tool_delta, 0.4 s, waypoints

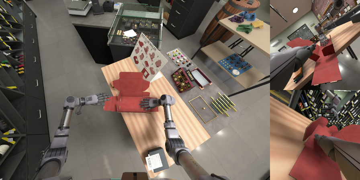R 151 872 209, -10 99 2, -99 -10 5, 30, tips 55 104 74, 30 143 97, 5 155 100, -20 145 97, -44 122 85. L -296 772 219, 35 93 12, -88 37 -30, 28, tips 56 -103 75, 30 -142 98, 5 -151 105, -19 -137 105, -43 -116 92. Base. Head 0 66. Camera 1729, 0 91 41, 100 0 0

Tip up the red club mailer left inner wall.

R505494511510502501486i499497503m500471524r500500500l500499500 L504542508494500499501t499499499i500499499m500497497r499493493l499494493 B500500500 E500500
